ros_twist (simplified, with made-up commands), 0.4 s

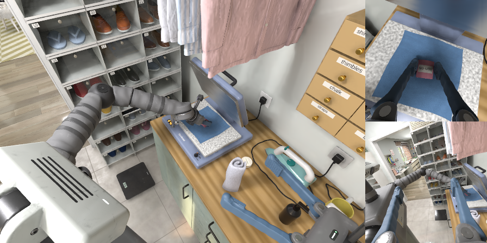R 293 -225 1376, 25 96 -7, 96 -26 -11, 124. L 746 122 909, 63 -12 -77, -19 -98 0, 42. Camera 71 -229 1755, 53 40 -75, 58 -82 -2

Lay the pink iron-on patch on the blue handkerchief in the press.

right_twist: {linear: {x: 0.000, y: 0.000, z: 0.000}, angular: {x: 0.00, y: 0.00, z: 0.00}}
right_gripper: {position: 0.124}
left_twist: {linear: {x: 0.001, y: 0.002, z: -0.001}, angular: {x: 0.00, y: 0.00, z: 0.00}}
left_gripper: {position: 0.061}
